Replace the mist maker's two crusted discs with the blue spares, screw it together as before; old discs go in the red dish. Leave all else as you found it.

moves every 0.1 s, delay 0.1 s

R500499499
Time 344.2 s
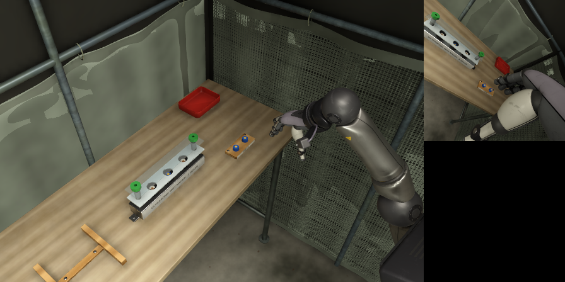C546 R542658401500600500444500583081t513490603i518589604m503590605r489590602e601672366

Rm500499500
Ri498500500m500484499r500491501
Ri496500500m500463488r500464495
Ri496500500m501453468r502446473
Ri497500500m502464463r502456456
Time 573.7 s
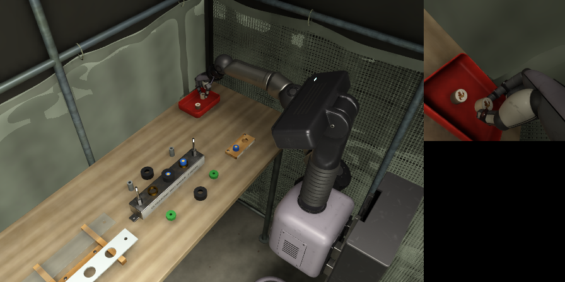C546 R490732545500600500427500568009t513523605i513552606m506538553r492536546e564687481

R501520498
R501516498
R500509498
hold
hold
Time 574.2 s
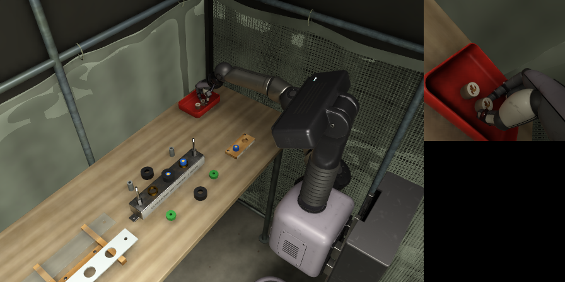C546 R490739545500600500427500568009t513523605i513552606m506538553r492536546e565691482

hold
Rt501509498i501492498
Rt500503499i500497499
Rt500499500i500501500
Rt500498500i500502500
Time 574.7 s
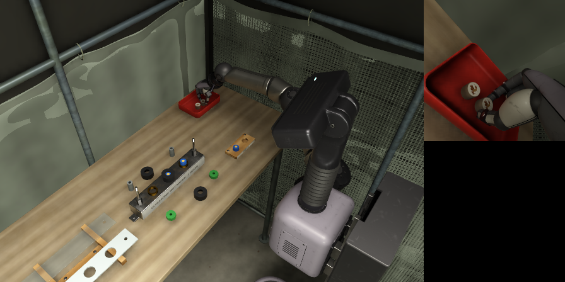C546 R490739545500600500427500568011t513522605i513553606m506538553r492536546e565691482

Rt500497500i500503500
Rt500496500i500504500
Rt500493500i500508500m500498503r500499504
Rt500496500m500498506r500498506
Rm500498506r500498507
Rm500500505
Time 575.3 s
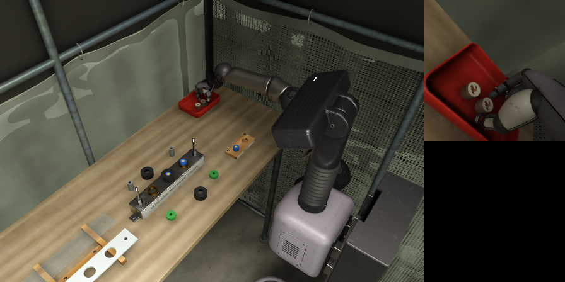C546 R490739545500600500427500568020t513516605i513561606m506536556r492535550e565691482

Rm500501504r500500503
hold
R500497499
R500487499r500500501
R501476497500501500500m500500501
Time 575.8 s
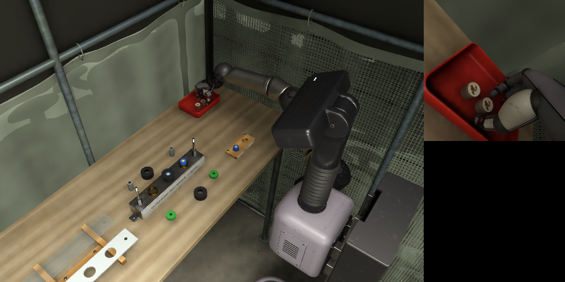C546 R490739545500600500427500568021t513516605i513563606m506536562r492534555e565691482

R506470485500505500500
R513470470500510500500
R522479452500516500500
R529490439500521500500
R533499429499524500500
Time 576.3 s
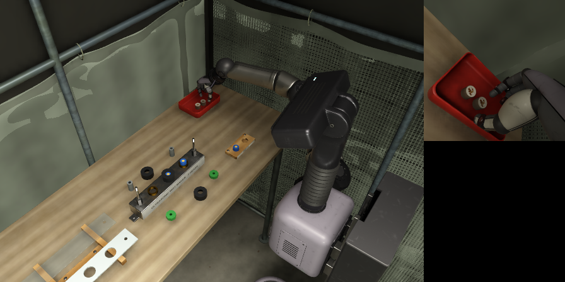C546 R493729538500600500433500575021t513516605i513563606m506536562r492534555e573682481

R535504425499526500500
R535505423500527500500
R535506423500527500500e526490491
R535505424500527499500e518492493
R535505425500527499500
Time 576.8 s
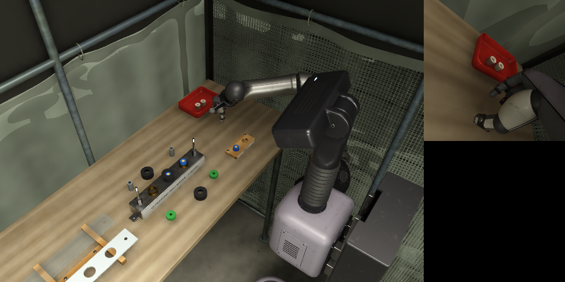C546 R506730508499600500464499593021t513516605i513563606m506536562r492534555e590674476

R531504434500524499500
R526504444500519499500
R519503460499512499500
R513501473
R507500485
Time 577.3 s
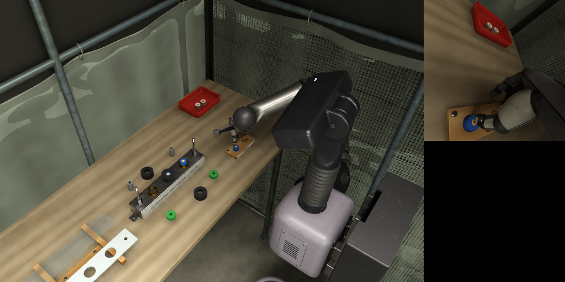C546 R518732482499600501493499600021t513516605i513563606m506536562r492534555e592670474

hold
hold
hold
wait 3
R499501499
hold
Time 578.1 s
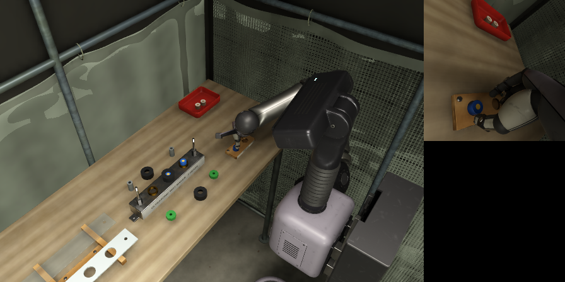C546 R520732479500600500495500600021t513516605i513563606m506536562r492534555e592669473

hold
hold
hold
R499507499
R499514500
R499517500
